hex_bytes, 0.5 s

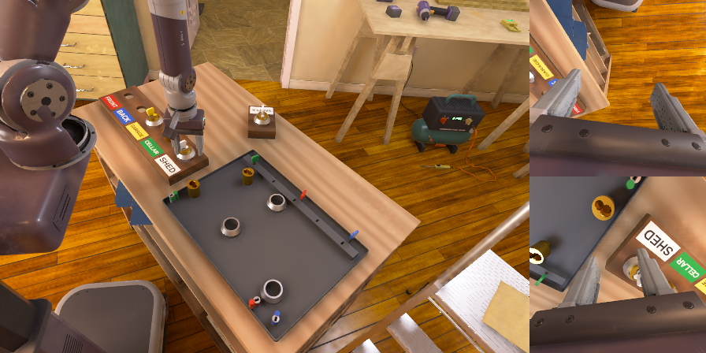R -163 626 628, 0 100 0, -100 0 0, 51. L -600 455 641, 0 100 0, -99 0 -11, 94. Base. Camera 1555, 6 76 65, 100 -7 0

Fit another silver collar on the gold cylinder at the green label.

CD24A08128007EF8A85E58027FD7FF800800800000800800800
